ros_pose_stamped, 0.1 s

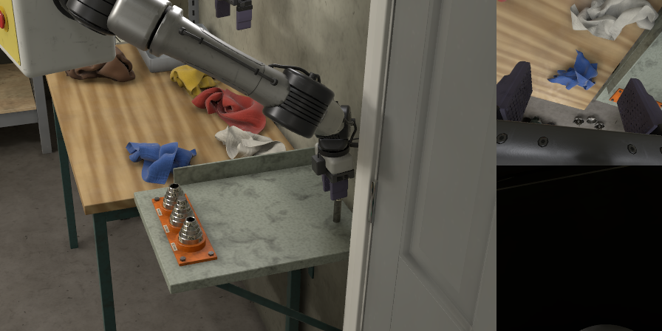R 538 -260 88, 10 -2 -100, -20 -98 0, 29. L 563 239 329, 0 0 -100, 0 -100 0, 94. Camera -450 -1513 1057, 45 74 -50, 86 -51 1
right_pose: {position: {x: 0.5376, y: -0.2599, z: 0.0880}, orientation: {x: 0.994, y: -0.100, z: 0.049, w: 0.003}}
right_gripper: {position: 0.0291}
left_pose: {position: {x: 0.5625, y: 0.2393, z: 0.3286}, orientation: {x: -1.000, y: 0.000, z: 0.000, w: 0.000}}
left_gripper: {position: 0.0940}

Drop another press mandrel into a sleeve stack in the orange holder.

right_pose: {position: {x: 0.5375, y: -0.2593, z: 0.0771}, orientation: {x: 0.994, y: -0.100, z: 0.050, w: 0.003}}
left_pose: {position: {x: 0.5626, y: 0.2394, z: 0.3288}, orientation: {x: -1.000, y: 0.000, z: 0.000, w: 0.000}}
